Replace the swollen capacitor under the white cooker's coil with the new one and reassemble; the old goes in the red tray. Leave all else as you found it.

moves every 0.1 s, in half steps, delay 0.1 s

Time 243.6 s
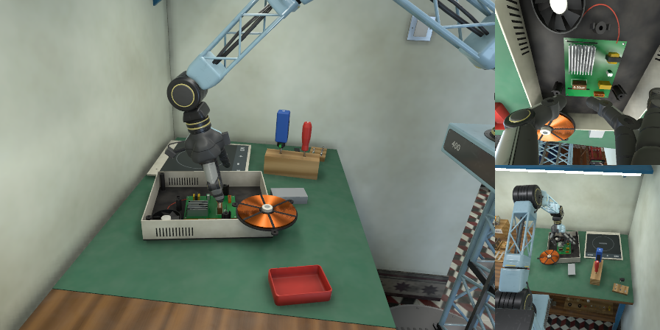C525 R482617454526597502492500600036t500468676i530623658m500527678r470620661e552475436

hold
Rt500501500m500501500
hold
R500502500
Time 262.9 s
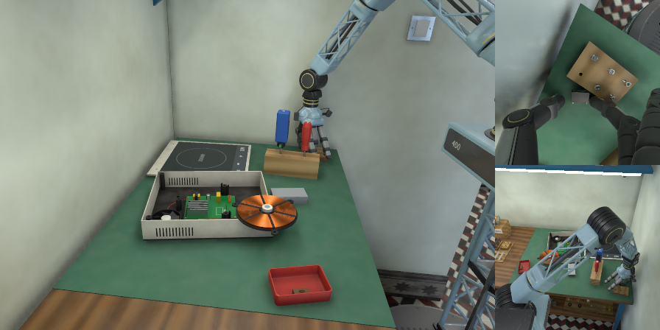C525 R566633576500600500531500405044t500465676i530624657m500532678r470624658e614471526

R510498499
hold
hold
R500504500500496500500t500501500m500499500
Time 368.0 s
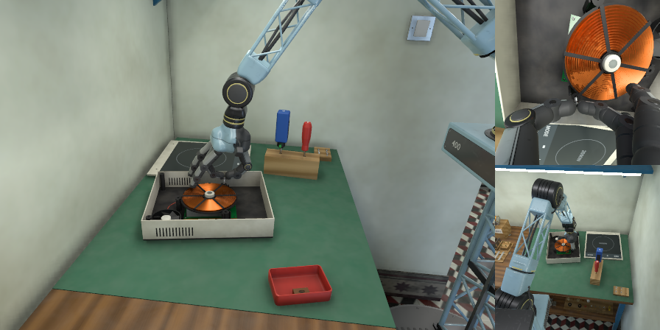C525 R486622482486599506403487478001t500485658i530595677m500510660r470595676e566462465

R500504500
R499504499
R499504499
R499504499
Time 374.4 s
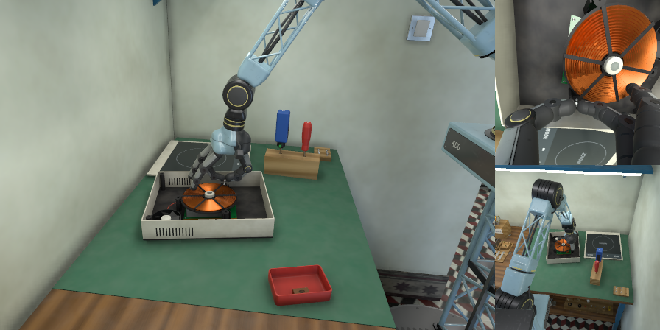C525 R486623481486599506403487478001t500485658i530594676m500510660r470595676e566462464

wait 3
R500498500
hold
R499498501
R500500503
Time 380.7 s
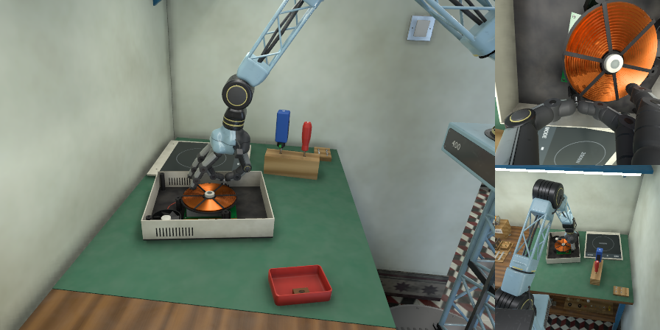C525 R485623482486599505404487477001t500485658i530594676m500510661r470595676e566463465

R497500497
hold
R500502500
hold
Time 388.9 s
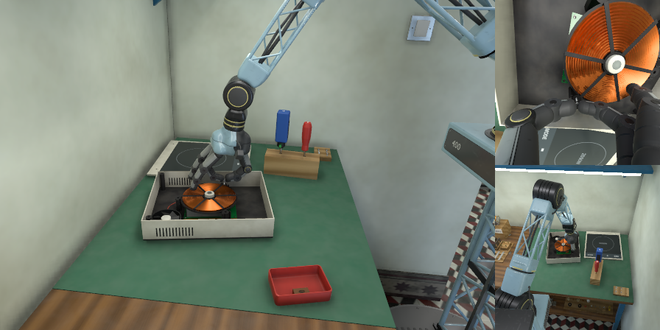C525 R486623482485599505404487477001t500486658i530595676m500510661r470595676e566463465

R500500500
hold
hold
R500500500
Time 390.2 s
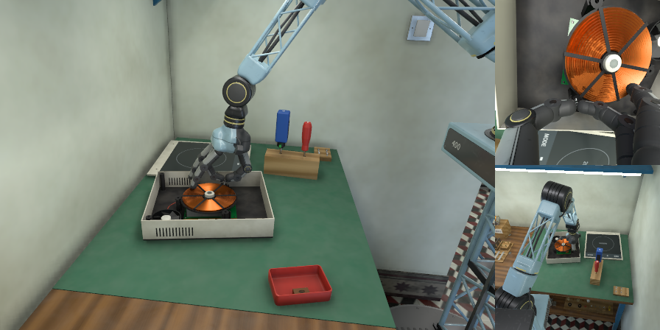C525 R486623482485599495403484479001t500486658i530594676m500510661r470595676e569465477

R501502499
R500504500
hold
R500502500
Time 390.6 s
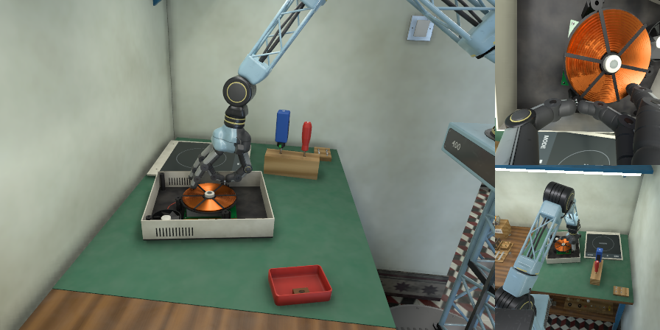C525 R486624482485599494403484479001t500486658i530594676m500510661r470595676e569465477

R500502500
hold
hold
R500500500
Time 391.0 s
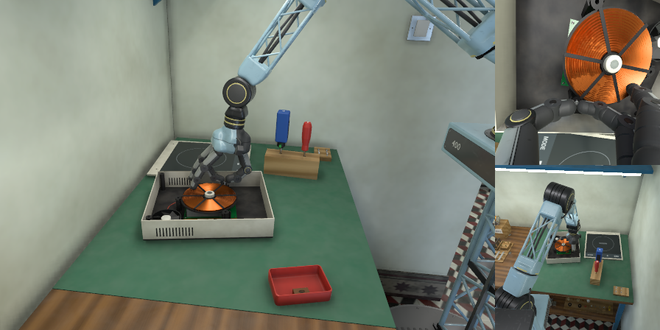C525 R486624482485599494403484479001t500486658i530594676m500510661r470595676e569466477

hold
hold
Rt500504498m500492495
Rt500501500m500498499
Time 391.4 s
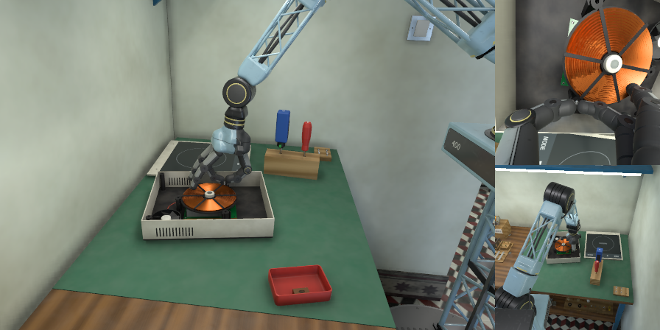C525 R486624482485599494403484479001t500486658i530594676m500510661r470595676e569466477

Rt500499500m500501500
hold
Rt500498500m500502500
Rm500502500
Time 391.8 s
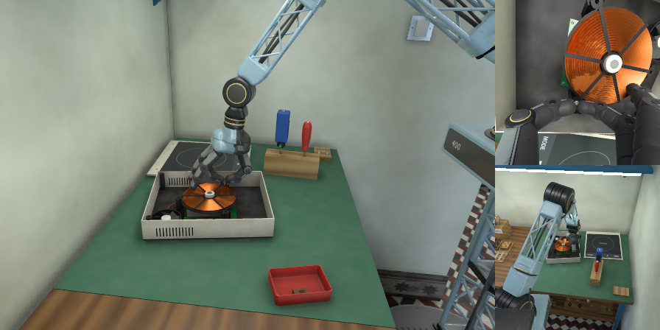C525 R486624482485599494403484479004t500484658i530594676m500511661r470595676e569466477

Rt500496500i500502499m500505500r500502499
Rt500495500i500513493m500507500r500513493
Rt500497500i500517491r500519490
Ri500521488m500503499r500522486
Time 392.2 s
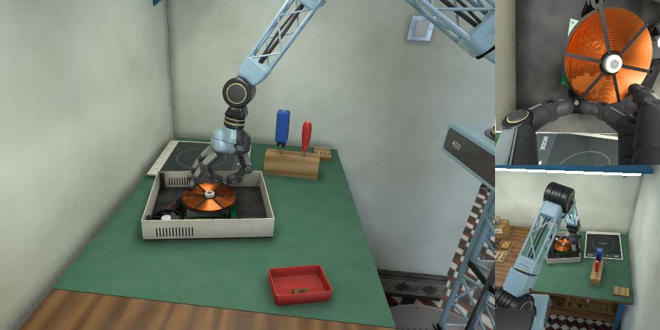C525 R486624482485599494403484479013t500480658i530605671m500517661r470606671e569466477

Ri500514491r500515489
Ri500512491r500510492
Ri500508493r500507494
hold
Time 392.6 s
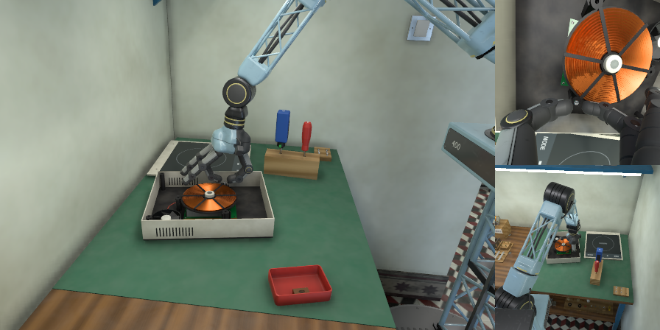C525 R486624482485599494403484479014t500480658i530621660m500517660r470622659e569466477

hold
hold
R500494500i500501499r500501499
R501474501
R502456511
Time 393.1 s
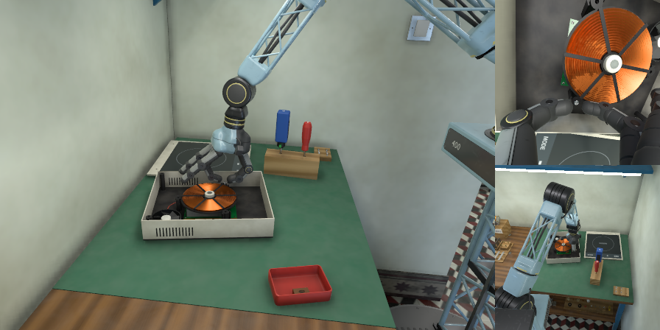C525 R486623482485599494403484479014t500480658i530624657m500517660r470624657e570464477

R510452534
R515456562500498497500
R521454586
R522446599500498500500
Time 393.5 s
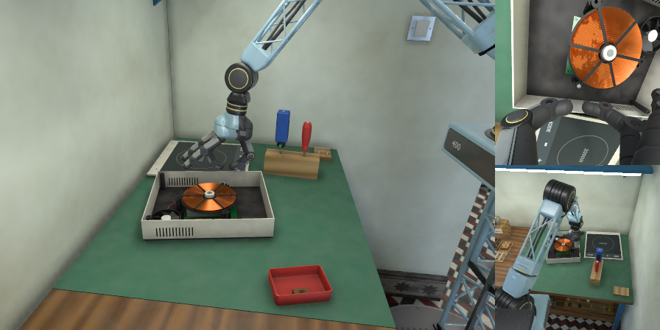C525 R488613492486599494404485478014t500480658i530625657m500518660r470625657e577459482

R524444602500498500500
R524446602500498497500
R523444603500498497500
R524444602501498499500
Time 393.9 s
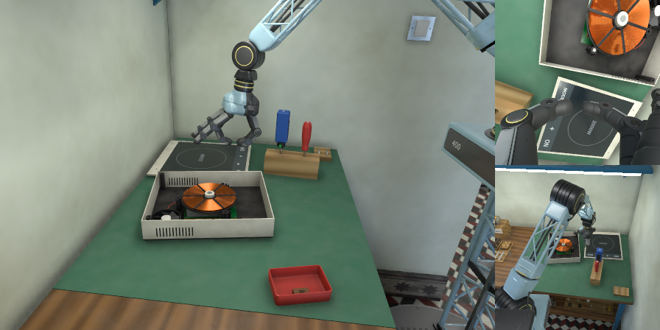C525 R494601514487599494404486477014t500480658i530625657m500518660r470625657e587456492

R524444602501498499500
R524446602501496499500
R530450602
R542460600501498499500
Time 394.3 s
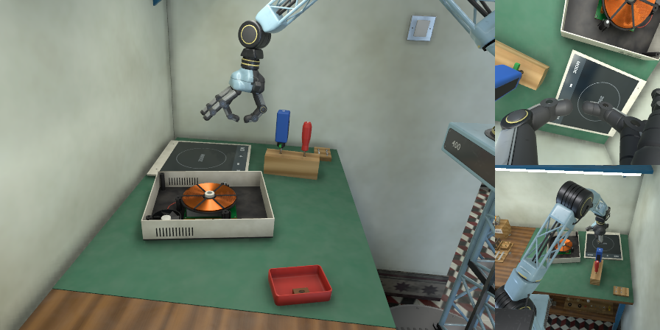C525 R500588539487599495404486474014t500480658i530625657m500518660r470625657e595455499

R560478594500498497500
R576502582500496497500
R589526563
R595544543501498499500
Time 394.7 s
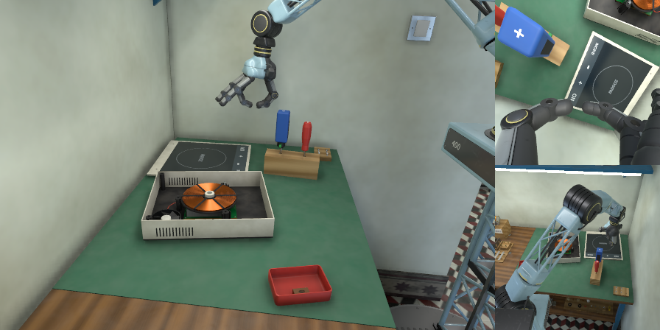C525 R514586556489599495405488472014t500480658i530625657m500518660r470625657e604455506

R598556528503498497500
R598560522501498499500
R599562521501498499500e544504531
R601562522501498499500
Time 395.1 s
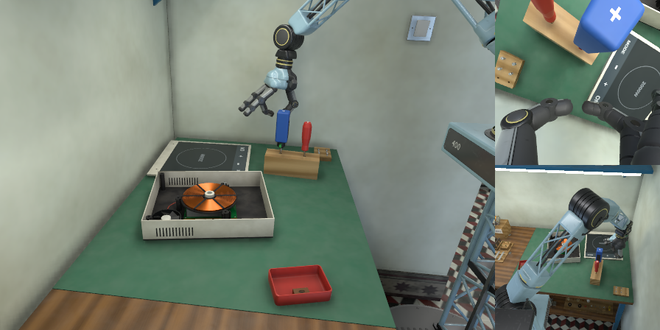C525 R538600563490599496405489470014t500480658i530625657m500518660r470625657e614455512

R599562521501496499500
R597560518
R598562519500498497500
R597560521500498497500
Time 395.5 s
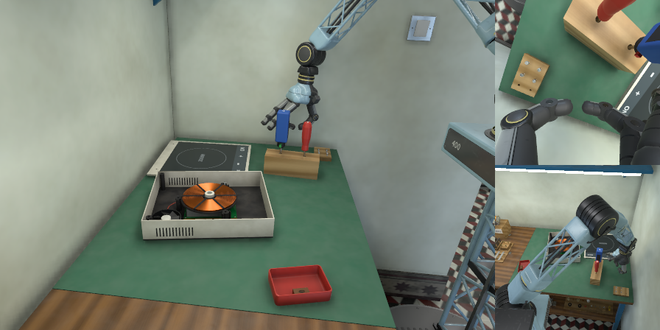C525 R559614567491600496406490468014t500480658i530625657m500518660r470625657e622457519

R584554519501498499500
R572544514
R552532510501498499500
R534520507
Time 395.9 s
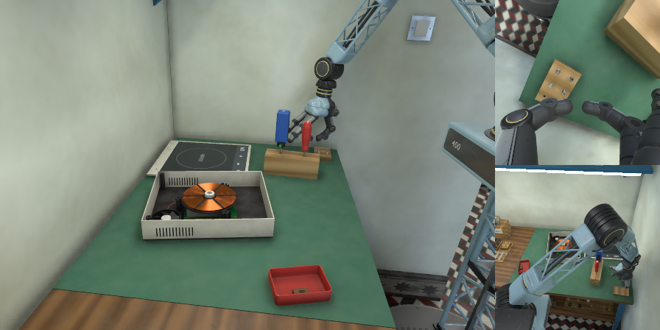C525 R574623570491600497406491467014t500480658i530625657m500518660r470625657e629461524

R514508504
R503502500
hold
hold
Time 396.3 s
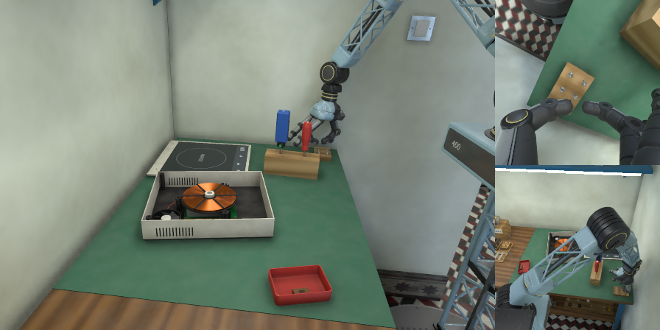C525 R577625571492600497406491466014t500480658i530625657m500518660r470625657e630461525

R500514500
R499530501
R497532500499500501500
R500522500
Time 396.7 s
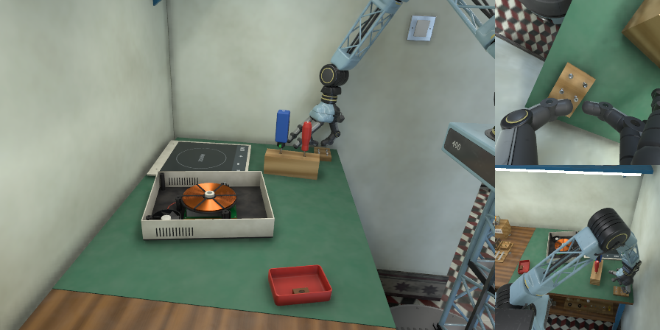C525 R577629571492600497406491466014t500480658i530625657m500518660r470625657e628465527

R501512499
hold
hold
hold
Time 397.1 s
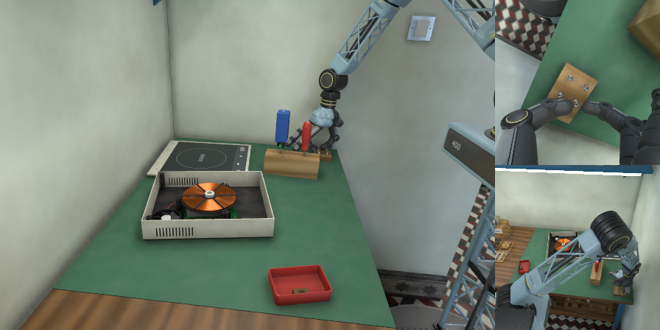C525 R577632571491600496406491466014t500480658i530625657m500518660r470625657e628466528

Rt500502499m500498500
Rt500505499m500495500
Rt500505500
Rt500504500m500495500
Rt500504500m500495500
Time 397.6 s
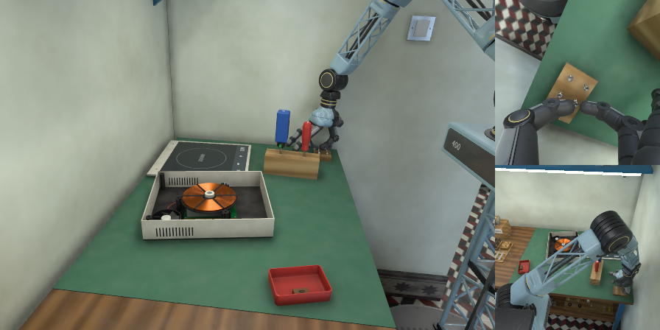C525 R577632571491600496406491466005t500484658i530625657m500513660r470625657e628466528

Rt500504500m500495500
Rt500499500m500495500
Rt500500499i500499501m500498498r500499501
R500500500t500502498i500495504m500495496r500493506
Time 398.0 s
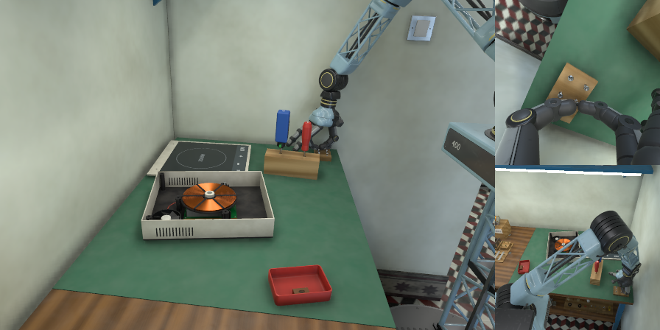C525 R577632571491600496406491466001t500485658i530624657m500509660r470624657e628466528

Rt500504497i500493506m500495496
Rt500505498i500492506m500494497r500492506
Ri500492506r500492506
Ri500492506r500492506
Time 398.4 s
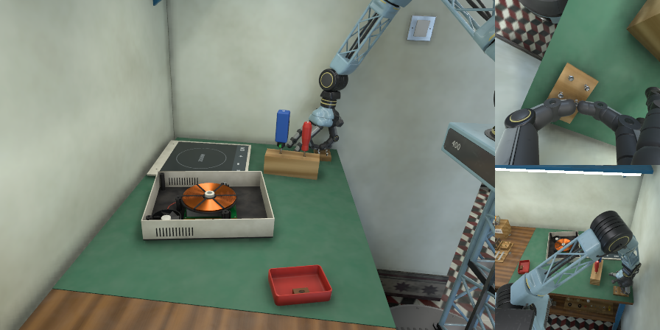C525 R577632571491600496406491466001t500485658i530615664m500510660r470614665e628466528

Rt500505497i500492505r500492505
Ri500492505r500492505
Ri500492505r500492505
R500498500i500492504r500492505
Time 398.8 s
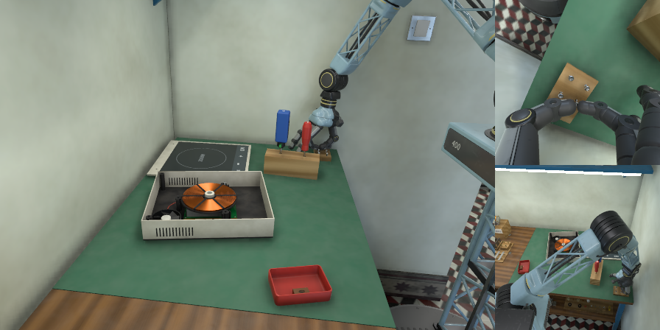C525 R577632571491600496406491466001t500485658i530605670m500510660r470605671e628466528

R500494500i500493504r500492505
R500492500i500493504r500493503
R500490500
R500488500i500494503r500497501
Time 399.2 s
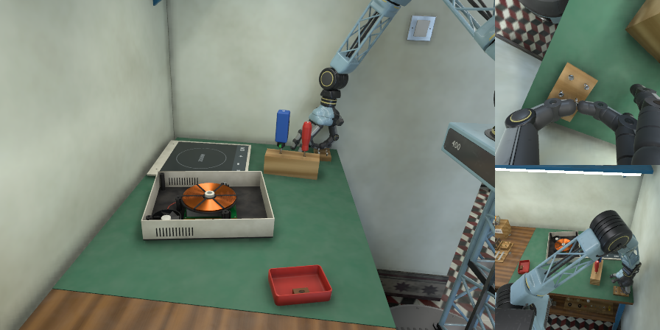C525 R577630571491600497406491466001t500485658i530598675m500510660r470596675e629465528

R500484500r500498501
R499480499
R503478494
R518476478
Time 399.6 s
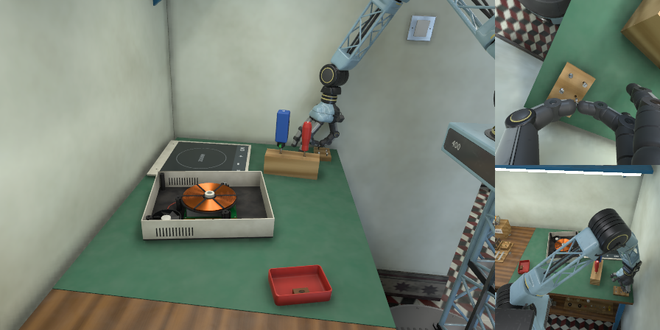C525 R577626571491600497406491466001t500485658i530595676m500510660r470595676e630462526

R535474458500502500500
R554468435500504500500
R568462420500504500500
R572460413500504500500
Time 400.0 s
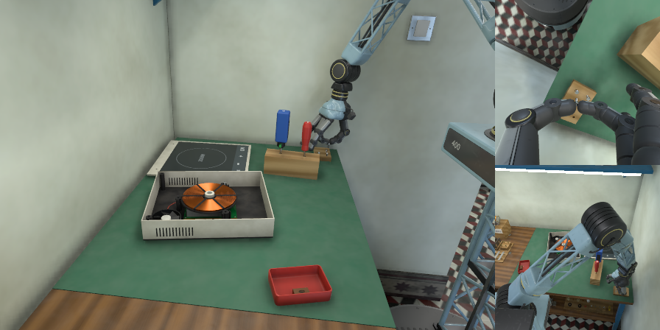C525 R590618556491600498405491469001t500485658i530594676m500510660r470595676e636451517

R571460412497506500500
R568458409497506500500
R563458406497504500500
R536462400497504500500
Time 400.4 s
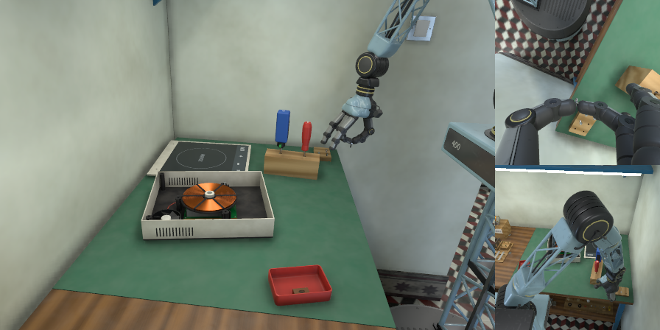C525 R603610538490599498404490472001t500485658i530594676m500510660r470595676e645437503

R504470400499506499500
R465480408499506499500
R433488417499506501500
R413494428499506501500e449494473
